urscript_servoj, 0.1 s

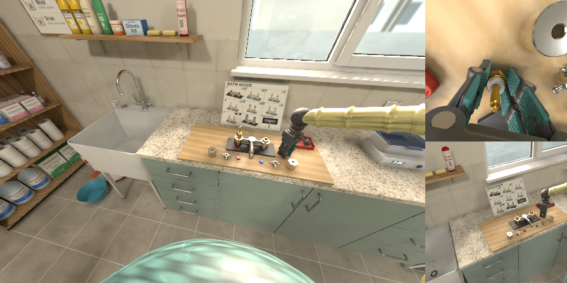R joints 119 46 45 103 -74 -64 10, 746 -300 33, 0 0 -100, -56 83 0, 27. Torso joints 656. Base. Camera 133 13 612, 74 12 -66, 16 -99 0
servoj([2.0831, 0.8085, 0.7776, 1.7934, -1.2916, -1.1240, 0.1811])
rq_move(194)
set_torso([0.656])
set_base([0.000, 0.000, 0.0000])

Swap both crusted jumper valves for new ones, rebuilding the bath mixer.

servoj([2.0864, 0.8090, 0.7779, 1.7934, -1.2894, -1.1268, 0.1800])
rq_move(255)
set_base([0.000, 0.000, -0.0002])
